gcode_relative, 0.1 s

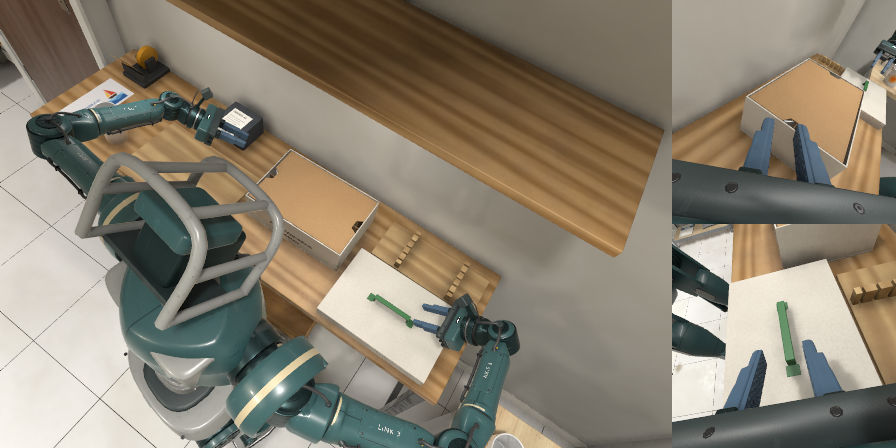R 451 -290 124, -18 75 -64, 97 23 0, 40. L 411 403 189, 57 -73 -37, -76 -64 11, 22. Base. Camera -29 -318 1149, 41 31 -86, 73 -67 11

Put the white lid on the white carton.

T2 G91 G1 X0.0 Y0.9 Z0.0 A-0.2 B-0.5 C-0.3 S22.2
